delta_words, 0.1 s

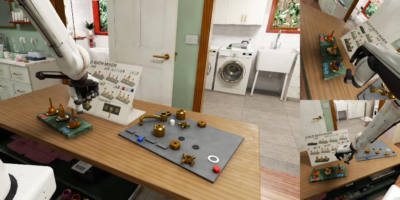R -289 354 782, 0 99 11, -18 -11 98, 15, tips 24 41 154, 25 93 156, 9 62 106, -14 57 94, -30 55 84. Base. Camera 464, 1 36 93, 100 -2 0

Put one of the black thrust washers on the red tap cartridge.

R right 49 down 4 near 13 tipnear 1t500500500i500500500m500500500r500500500l500500500 B500500500
